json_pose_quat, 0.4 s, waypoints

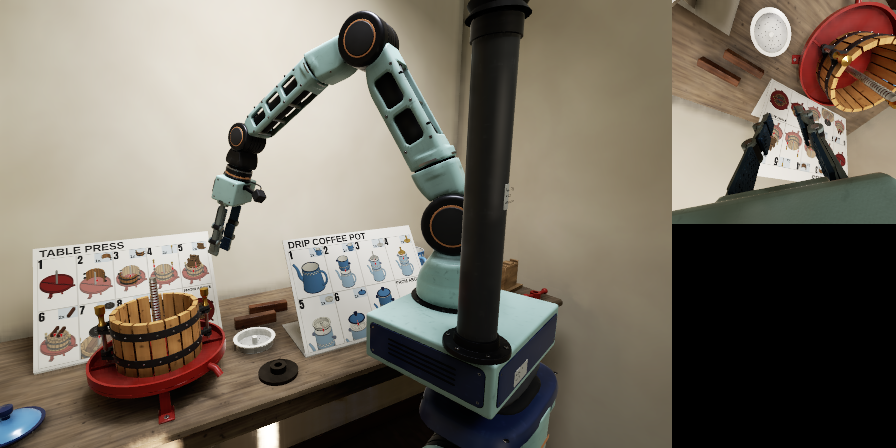R 570 201 265, 29 18 -94, -52 86 0, 40. Base. Camera -274 579 481, 72 -67 -19, -68 -73 -1
{"arm": {"position": [0.570, 0.201, 0.265], "rotation": [0.167, -0.264, 0.949, 0.047], "gripper": 0.040}, "base": [0.000, 0.000, 0.000]}

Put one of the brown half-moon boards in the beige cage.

{"arm": {"position": [0.599, 0.059, 0.255], "rotation": [0.170, -0.226, 0.958, 0.037]}}
